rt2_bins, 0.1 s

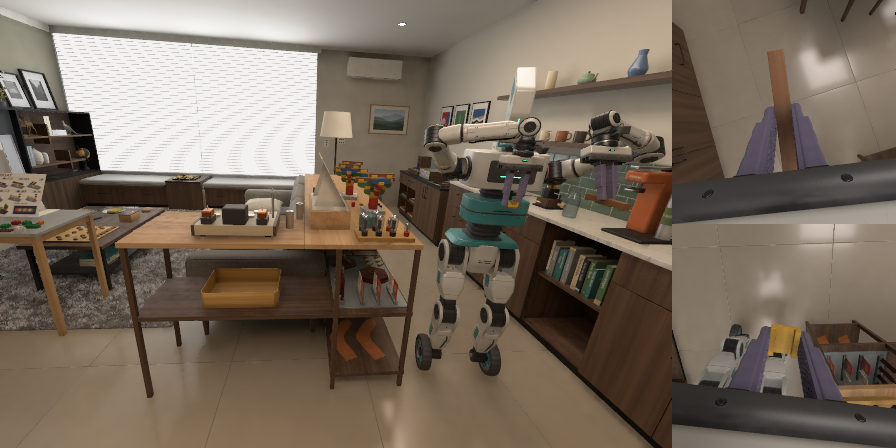R 429 -129 289, 0 0 -100, -2 -100 0, 33. L 497 131 341, 41 -1 -91, -1 -100 0, 19. Base. Camera 1496 -704 517, -95 -4 -31, -6 100 5

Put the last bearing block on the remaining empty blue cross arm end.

0 128 128 128 128 128 128 214 128 128 128 128 128 128 239 127 128 128
